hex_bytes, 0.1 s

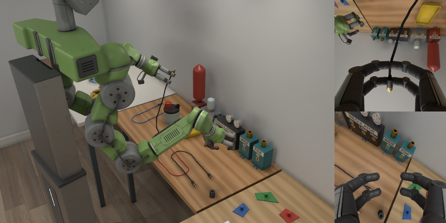R 211 872 1173, 50 79 37, 82 -29 -49, 40, tips 18 -28 131, 18 28 131, -18 28 131, -18 -28 131. L -7 638 1377, 80 58 12, -29 21 93, 0, tips 19 7 130, 18 -6 130, -18 -11 129, -18 11 128. Base. Camera 1061, -2 51 86, 100 5 0

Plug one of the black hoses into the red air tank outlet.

800800800800800800AEA8008008008008008008008008008008008007767B47CF8217BC8FCFFF800800800800800800800800800800800800800800800
